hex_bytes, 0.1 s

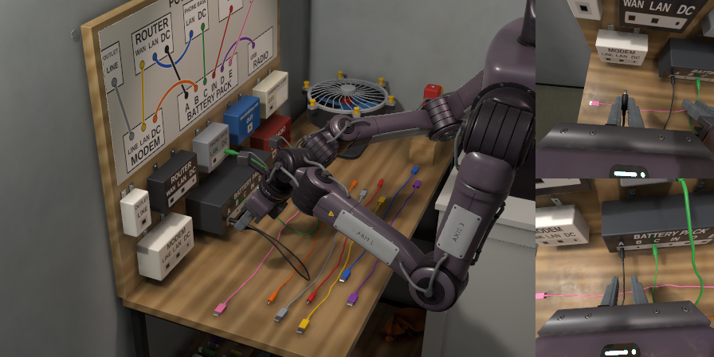R -8 962 1525, -54 81 24, 41 0 91, 21. L -62 909 1365, -52 82 24, 41 -1 91, 10. Base. Camera 1085, 0 50 86, 100 1 0

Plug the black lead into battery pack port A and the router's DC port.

7BE8C47847FC7F580ACEE81D8617F1800800800FFB800800800
